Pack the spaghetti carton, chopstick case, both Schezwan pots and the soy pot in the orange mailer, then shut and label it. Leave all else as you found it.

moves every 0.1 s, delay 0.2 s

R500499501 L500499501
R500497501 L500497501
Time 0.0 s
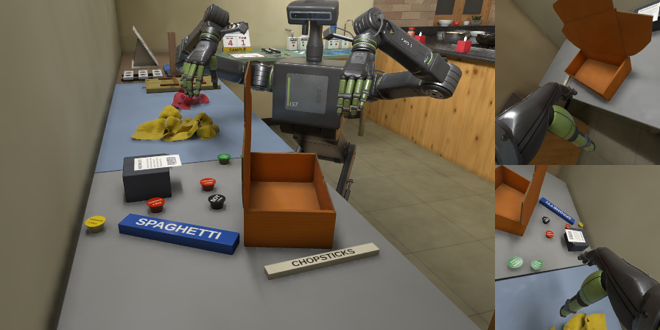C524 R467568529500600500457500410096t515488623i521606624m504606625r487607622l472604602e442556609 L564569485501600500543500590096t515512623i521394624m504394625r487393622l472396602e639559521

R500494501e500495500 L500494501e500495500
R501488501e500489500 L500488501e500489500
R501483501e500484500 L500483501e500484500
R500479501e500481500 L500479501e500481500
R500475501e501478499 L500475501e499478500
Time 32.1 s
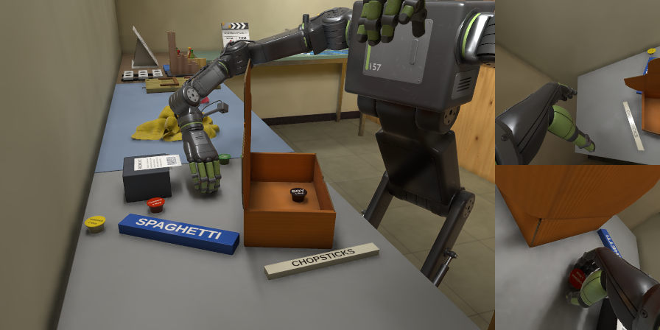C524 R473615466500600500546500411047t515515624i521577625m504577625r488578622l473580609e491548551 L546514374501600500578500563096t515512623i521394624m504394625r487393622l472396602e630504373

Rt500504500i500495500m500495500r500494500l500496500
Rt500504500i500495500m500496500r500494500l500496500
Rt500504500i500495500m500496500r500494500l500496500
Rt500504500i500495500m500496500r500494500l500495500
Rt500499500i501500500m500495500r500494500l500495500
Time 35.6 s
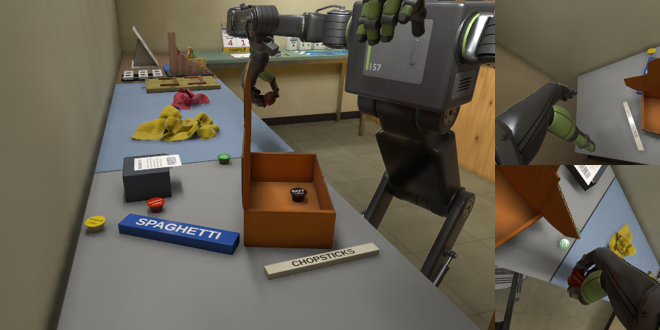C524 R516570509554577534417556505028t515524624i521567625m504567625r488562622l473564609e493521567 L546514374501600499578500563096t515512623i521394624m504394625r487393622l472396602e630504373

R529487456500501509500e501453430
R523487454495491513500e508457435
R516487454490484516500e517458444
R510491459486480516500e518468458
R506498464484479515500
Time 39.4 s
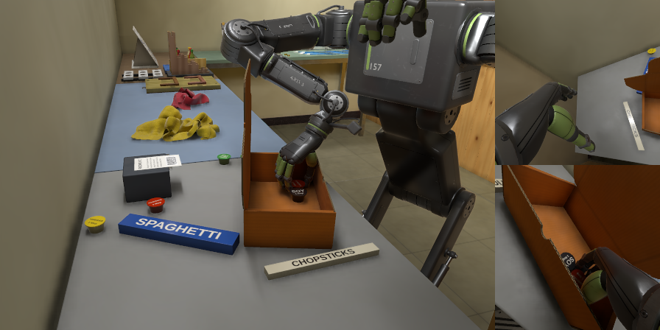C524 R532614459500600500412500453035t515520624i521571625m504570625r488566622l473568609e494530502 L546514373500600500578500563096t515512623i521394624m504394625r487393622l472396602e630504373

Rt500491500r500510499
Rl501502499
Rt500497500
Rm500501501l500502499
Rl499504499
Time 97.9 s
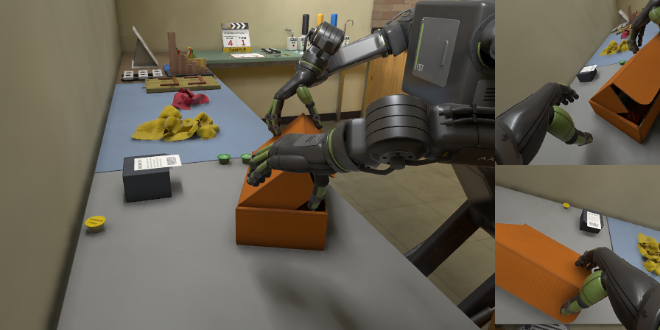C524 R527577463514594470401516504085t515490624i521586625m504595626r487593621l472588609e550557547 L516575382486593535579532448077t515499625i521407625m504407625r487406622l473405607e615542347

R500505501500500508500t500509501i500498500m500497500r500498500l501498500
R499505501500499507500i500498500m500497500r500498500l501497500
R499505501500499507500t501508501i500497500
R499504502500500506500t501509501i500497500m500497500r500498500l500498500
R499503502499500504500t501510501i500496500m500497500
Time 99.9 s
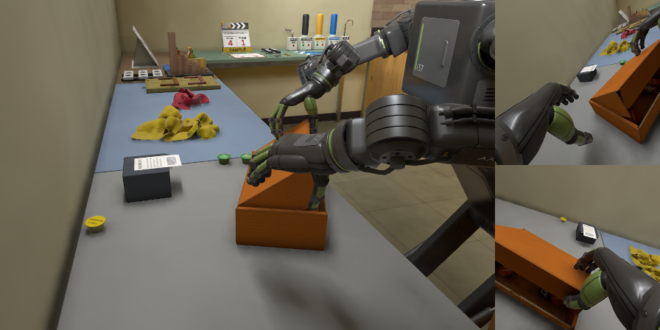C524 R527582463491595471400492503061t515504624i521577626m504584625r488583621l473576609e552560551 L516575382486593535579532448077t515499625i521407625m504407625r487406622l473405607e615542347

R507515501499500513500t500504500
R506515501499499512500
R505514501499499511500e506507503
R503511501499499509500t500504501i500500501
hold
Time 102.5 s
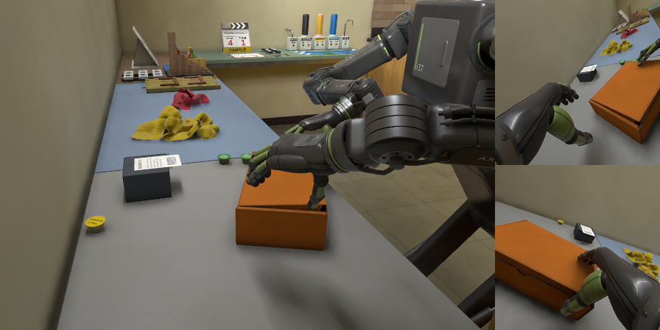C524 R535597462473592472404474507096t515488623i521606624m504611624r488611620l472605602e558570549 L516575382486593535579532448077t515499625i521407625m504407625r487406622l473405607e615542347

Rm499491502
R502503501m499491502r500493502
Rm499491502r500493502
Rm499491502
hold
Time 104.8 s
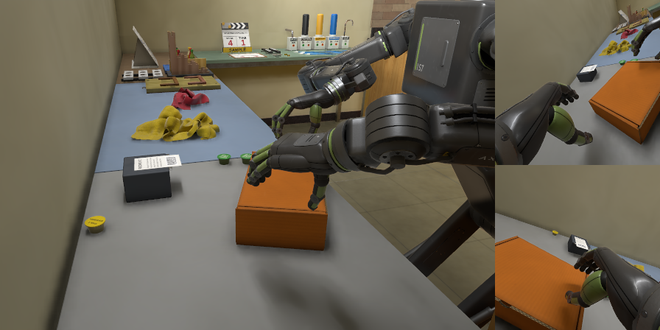C524 R524582462466591476406466506048t515515624i521578625m504579625r488580622l472584609e553562547 L516575382486593535579532448077t515499625i521407625m504407625r487406622l473405607e615542347

R451501507505498511500t500506499i500496499m500498499e497490507
R451504508505497511500t500501500i500499500m500499500e499493507
R452508509504496511500t500501500i500501500e500496507
R453512511503496512500e501499506
R454516511503495513500i500501500e502503503
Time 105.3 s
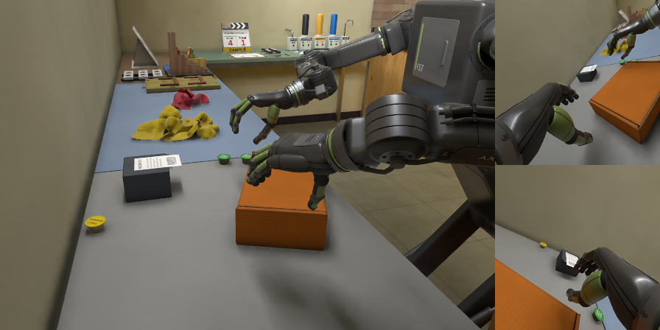C524 R496581465450585483414449497043t515518624i521575625m504576625r488577622l472579609e550555551 L516575382486593535579532448077t515499625i521407625m504407625r487406622l473405607e615542347

R455520509503494513500e502507497
R457525507502495512500e503511492
R460526503502495510500e502512484
R465523499502496507500e500510478
R474517497501498504500
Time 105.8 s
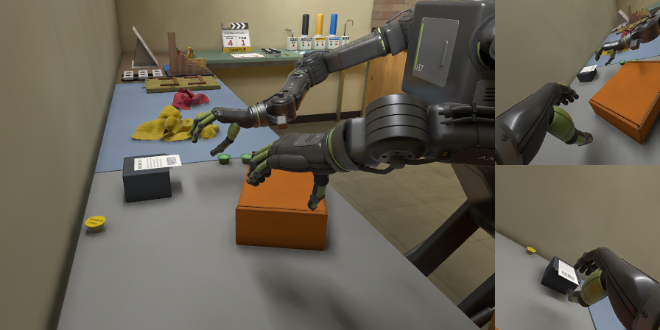C524 R470591469434574483428432486044t515517624i521576625m504576625r488577622l472579609e551556551 L516575382486593535579532448077t515499625i521407625m504407625r487406622l473405607e615542347

R484509497
R493503499
hold
R502499501
hold
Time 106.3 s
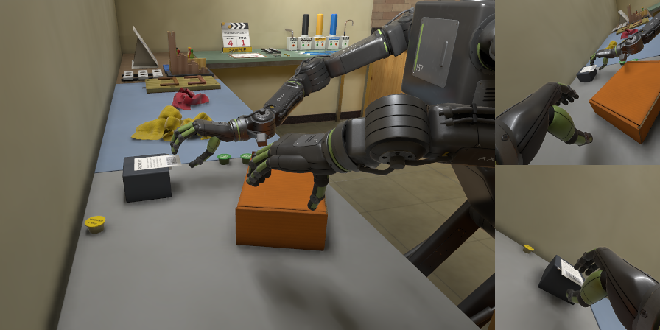C524 R459598468431571483431429483044t515517624i521576625m504576625r488577622l472579609e551559543 L516575382486593535579532448077t515499625i521407625m504407625r487406622l473405607e615542347

R499500501t500505500i500495500m500495500r500495500l500494500
R494501501500499500500
R490503502t500505500i500495500m500495500r500495500l500494500
R488503503499498500500t500504500i500495500m500495500r500495500l500494500
R489503503t500504500i500496500m500495500r500495500l500495500
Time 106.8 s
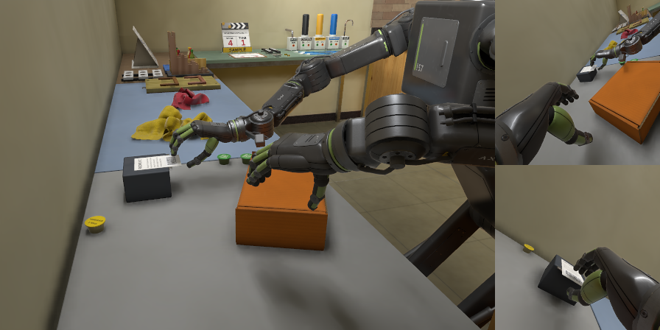C524 R457599468432571482432429482036t515521624i521572625m504572625r488573622l472573609e551560542 L516575382486593535579532448077t515499625i521407625m504407625r487406622l473405607e615542347

Rt500504500i500495500m500495500r500495500l500495500
R500499501t500504500i500495500m500495500r500495500l500495500
Rt500504500i500495500m500495500r500495500l500495500
Rt500505500i500495500m500495500r500495500l500495500
Rt500505500i500495500m500495500r500495500l500495500
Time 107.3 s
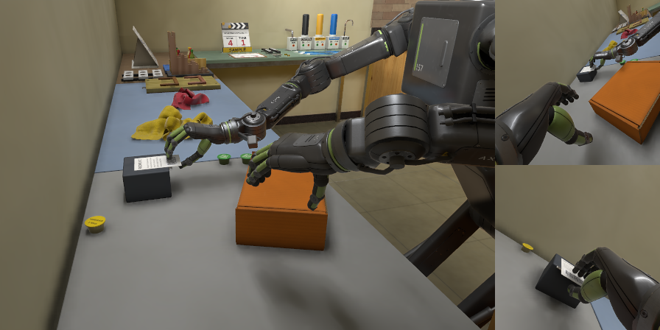C524 R454600468432571480432429482023t515527624i521565625m504564625r488565622l472565609e550560539 L516575382486593535579532448077t515499625i521407625m504407625r487406622l473405607e615542347

Rt500505500i500495500m500495500r500495500l501495500
Rt500505500i500495500m500495500r500495500l501495500
Rt500505500i500495500m500495500r500495500l500495500
Rt500505500i500495500m500500499r500495500l500495500
Rt500500499i500494500m500500499r500495500l500496500
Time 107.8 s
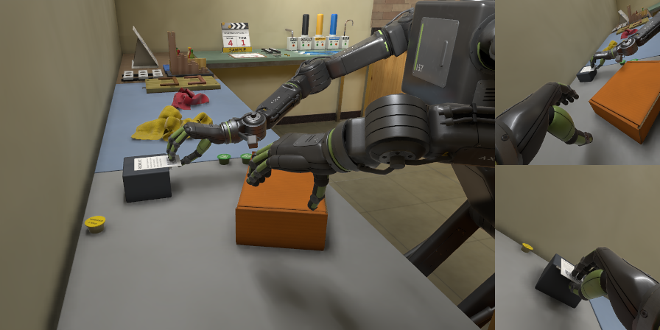C524 R454600468432571480432429482010t515533625i521557625m504558626r488558622l473558609e550560539 L516575382486593535579532448077t515499625i521407625m504407625r487406622l473405607e615542347

Rt500504499i500498499m500497499r500495500l500497500
Rt501509497i499496498m500496499l500498500
Rt501516496i499495497m500495499r500498499
R500500501500500500500i499494497r500497499
R500501501t501509498i500497499m500497499
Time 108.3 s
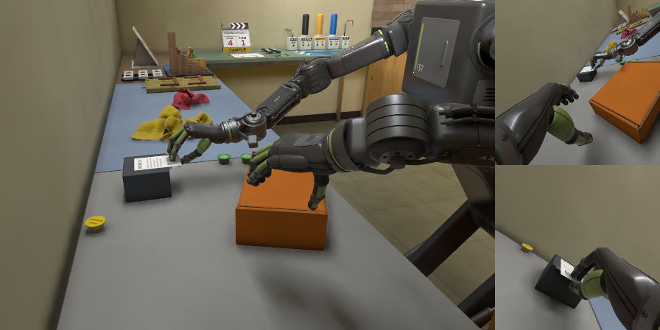C524 R454600468432570481432429482006t515534625i521555625m504556625r488553623l472552609e550560539 L516575382486593535579532448077t515499625i521407625m504407625r487406622l473405607e615542347

Rt501507498i500495498m500496498
Rt501507498i500494498m500495498r501495498
Rt501509497
R501499502t501512496i500494498 L501499504t500508500i500492500m500492500r500492500l499494497
R504491503t501513496i500493498m500495498 L502501510499498499500t500513498i500490500m500487500r500490500l499491495
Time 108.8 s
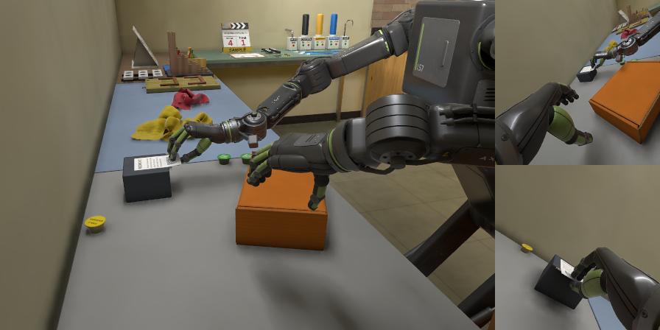C524 R454599468431570481432429481004t515536624i521554625m504556626r487553622l472552609e550560539 L516575382486593535579532448077t515499625i521407625m504407625r487406622l473405607e615542347

R509481504e496488515 L503505518498495497500t500511498
R519466506i499490497m501495498r501495498l500499500e495482525 L506509529498493495500i500495499r500494500l500497499
R525456508i499491496e496479529 L509510537498491494500i500497499
R525456508r499500500e497478525 L512510538499489495500
R524460504501498499500r499501500 L513511535500489496500l500499499
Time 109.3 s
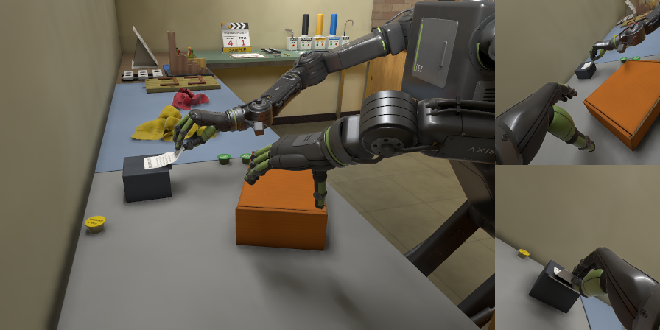C524 R459589470431570481432429482000t515542623i521553625m504554625r488548621l472552609e549555546 L517579391489594532585526454096t515512623i521396625m504394625r487395622l472396602e616541347

R528468497501492499500 L516510530501489496500
R534476490501485499500 L520509525502489497500
R540482483501479499500e503484521 L525510518503488499500l500499500
R545485478501474499500e503484519 L526513512504489501500
R547487476500473500500e503487515 L521518506504492502500
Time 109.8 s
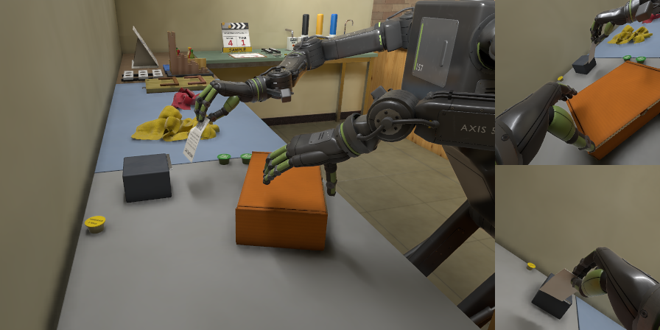C524 R474572468436571471435430470000t515542623i521553625m505554625r487549621l472551609e549546560 L526585407489595530594520473096t515512623i521394624m504394625r487393622l472396602e618539346

R547489477500475500500 L513521503503495501500
R548492479501478500500 L506520501
R549495480501478500500 L502516501500500500500
R546497482499474500500 L501508501
R540499484498471500500m500495498
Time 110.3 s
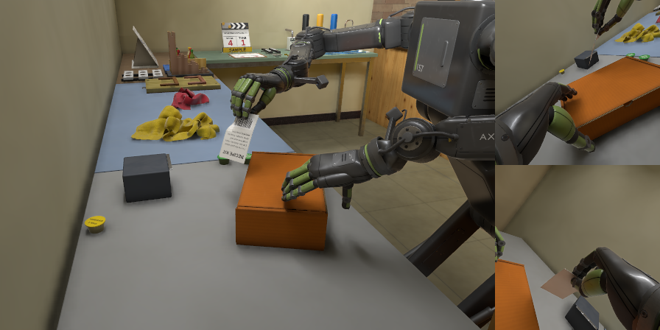C524 R504566453457572446458431442000t515542623i521553625m505554625r487549621l472551609e551538568 L533596409484593534596523484096t515512623i521394624m504394625r487393622l472395602e623536345

R532502487498471499500
R523505490498475498500
R513508493498483498500
R507510497499492499500
R503506500500497500500
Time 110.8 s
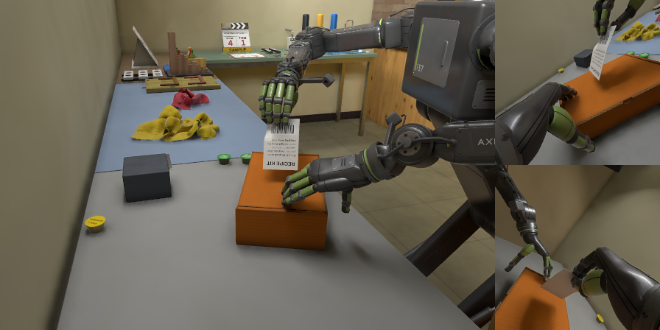C524 R520568445486571431485429431000t515542623i521553625m505553625r487549621l472551609e551539567 L533596410484593533596523483096t515512623i521394624m504394625r487393622l472395602e623537345

hold
hold
hold
hold
hold
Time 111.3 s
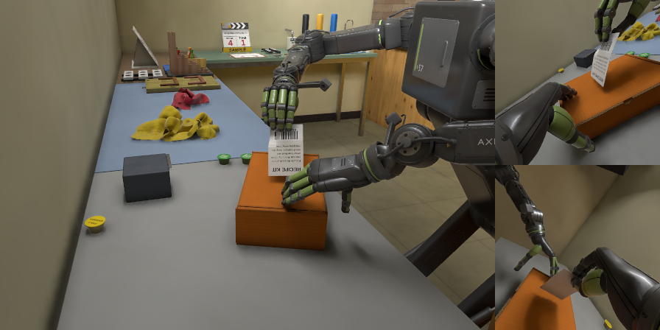C524 R521570445489571430489429430000t515542623i521553625m505553625r487549621l472551609e551541566 L533596410484593533596523483096t515512623i521394624m504394625r487393622l472395602e623537345

Rt501506498m500495497
hold
hold
hold
hold
hold
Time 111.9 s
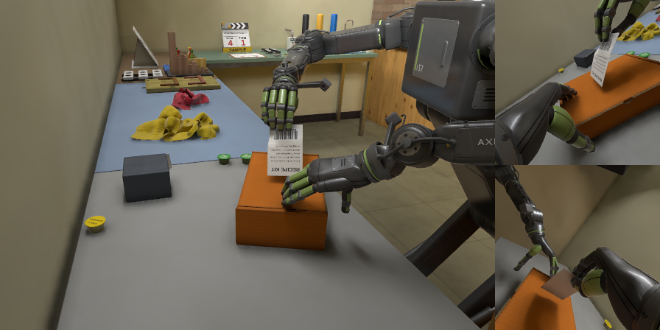C524 R520570445489571430488429430000t515542623i521553625m504553625r487549621l472551609e551541566 L533596410484593533596523483096t515512623i521394624m504394625r487393622l472395602e623537345

hold
hold
hold
hold
hold
hold
hold
hold
hold
hold
hold
hold
hold
hold
Ri499491497
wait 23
Rt502507498i499491496m500496498
hold
hold
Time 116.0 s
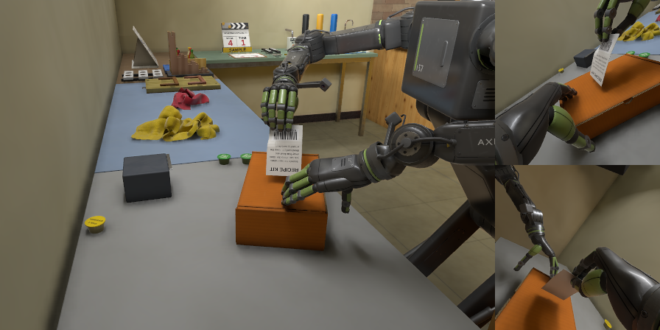C524 R520570445489571430488429430000t515541623i521552625m504553625r487549621l472551609e551541566 L533596410484593533596523483096t515512623i521394624m504394625r487393622l472395602e623537345

R502505503
R503511505
R503515508
R503517511
R503517514
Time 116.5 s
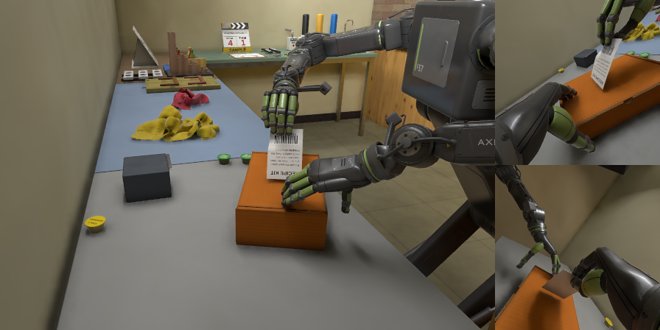C524 R521575446489571430488429430000t515541623i521551625m504553625r487549621l472551609e552545567 L533596409484593533596523483096t515512623i521394624m504394625r487393622l472395602e623537345

R503515516
R502516515
R502517513
R502518511
R502518509
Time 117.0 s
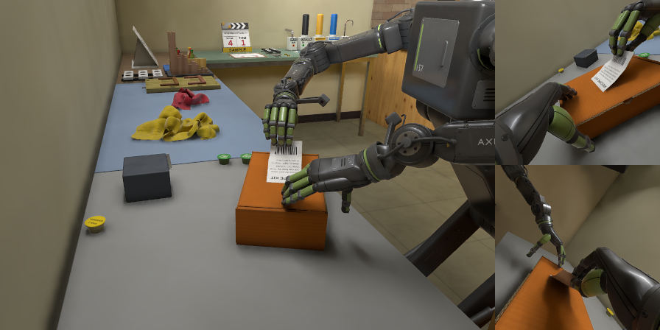C524 R522583453489571430488429430000t515541623i521551625m504553625r487549621l472551609e556551571 L533596410484593533596523483096t515512623i521394624m504394625r487393622l472395602e623537345

R502516507
R502512505e508514500
R501506503e506510500
Re502504499
hold
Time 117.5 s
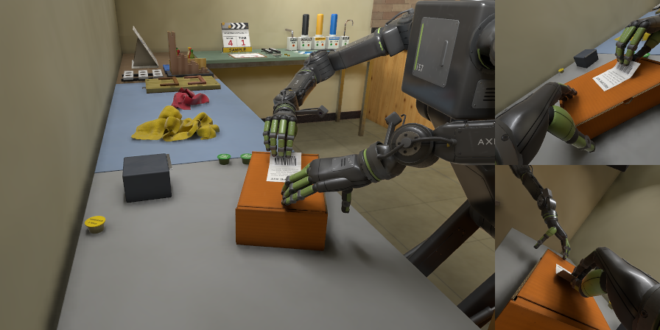C524 R523592457489571430488429430000t516540624i521551625m504552624r487550621l472551609e561559573 L533596410484593533596523483096t515512623i521394624m504394625r487393622l472395602e623536345

Rt501508497m500498499r501497499
R501500501
hold
R501499500504500499500t500504499i500496499m500499500r500499499
R501497500512500498500t500500501i500501500m500501500r500501500
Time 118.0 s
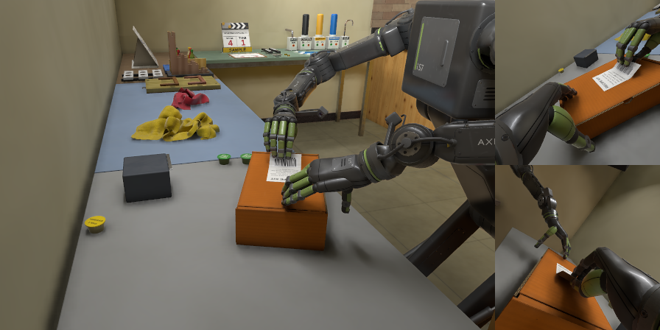C524 R523592457489571430488429430000t516540624i521551625m504552624r487550621l472551609e562559573 L533597410484593533596523483096t515512623i521394624m504394625r487393622l472395602e623536345

R501496500517499498500t500498500i500503500m500503500r500503500l500503500
R500497501518499497500t500496500i500505500m500505500r500504500l500505500
R500497502518500497500t500488499i500514500m500512500r500514500l499515500
R500496503519500498500t500485500m500511501r500511500l500512500
R501495504519499498500t499485500i500510501m500508501r500509500l500508500
